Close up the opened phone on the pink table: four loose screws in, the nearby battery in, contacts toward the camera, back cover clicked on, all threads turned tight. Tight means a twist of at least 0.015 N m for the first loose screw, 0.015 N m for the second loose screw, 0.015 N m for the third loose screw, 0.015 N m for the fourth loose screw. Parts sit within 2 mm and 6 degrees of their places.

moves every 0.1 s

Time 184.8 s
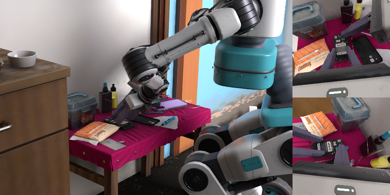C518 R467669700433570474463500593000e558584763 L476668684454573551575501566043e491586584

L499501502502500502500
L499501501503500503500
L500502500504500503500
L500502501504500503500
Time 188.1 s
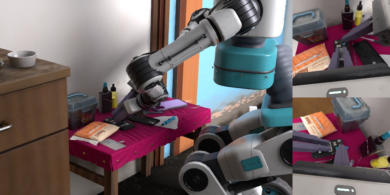C518 R467669700433570474463500593000e558584763 L472669688448563558575500566014e494591584

L501505498
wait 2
R503500501 L501503499
R504495501 L500499498
R505486501500501499500 L498493495
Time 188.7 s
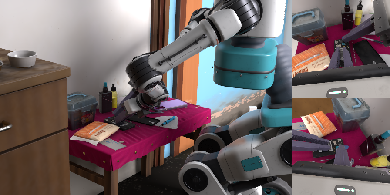C518 R468668700434570474464500593000e558583764 L472669688449564558575500566014e494591583

R508480501500503500500 L495486493
R515482500500508501500 L493483487
R521487499501513502500 L492482481
R527492498501519503500 L492482479
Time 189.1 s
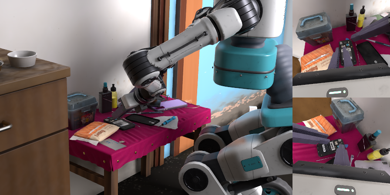C518 R474660700431570482474499597000e564584766 L470662682449564557575500566014e491586577

R532496498500523503500 L492484481
R534498497500525504500 L494488485
R534498496500526504540 L496492490
R532498493500526504540 L498497495
